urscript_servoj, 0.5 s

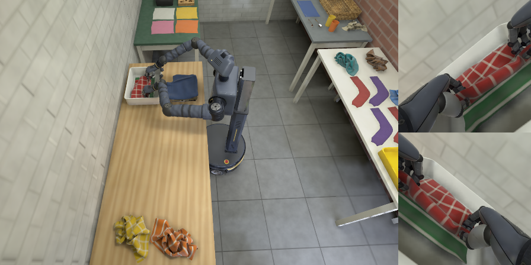R joints 98 45 -118 77 84 -19 25, 713 -256 42, 22 13 -97, 92 30 25, 0, tips 18 45 122, 20 60 126, 4 58 125, -13 52 122, -28 53 110. L joints 83 3 -95 72 33 -70 87, 677 -68 42, 25 -3 -97, -97 -7 -25, 0, tips 17 -46 120, 21 -61 125, 4 -60 125, -13 -56 122, -28 -58 109. Torso joints 588. Base. Camera 41 1103 1423, 9 -52 -85, -99 -15 -1
servoj([1.7035, 0.7915, -2.0663, 1.3445, 1.4592, -0.3241, 0.4341]) # right
rq_move(255) # right
set_thumb([0.018, 0.045, 0.122]) # right
set_index([0.020, 0.060, 0.126]) # right
set_middle([0.004, 0.058, 0.125]) # right
set_ring([-0.013, 0.052, 0.122]) # right
set_little([-0.028, 0.053, 0.110]) # right
servoj([1.4470, 0.0607, -1.6610, 1.2562, 0.5781, -1.2247, 1.5250]) # left
rq_move(255) # left
set_thumb([0.017, -0.046, 0.120]) # left
set_index([0.021, -0.061, 0.125]) # left
set_middle([0.004, -0.060, 0.125]) # left
set_ring([-0.013, -0.056, 0.122]) # left
set_little([-0.028, -0.058, 0.109]) # left
set_torso([0.588])
set_base([0.000, 0.000, 0.0000])

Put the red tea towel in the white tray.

set_thumb([0.019, 0.064, 0.112]) # right
set_index([0.020, 0.041, 0.119]) # right
set_middle([0.004, 0.051, 0.122]) # right
set_ring([-0.012, 0.052, 0.121]) # right
servoj([1.4475, 0.0572, -1.6597, 1.2525, 0.5793, -1.2249, 1.5232]) # left
set_thumb([0.018, -0.061, 0.113]) # left
set_index([0.020, -0.047, 0.120]) # left
set_middle([0.004, -0.053, 0.122]) # left
set_ring([-0.013, -0.055, 0.122]) # left
set_base([0.000, 0.000, -0.0005])
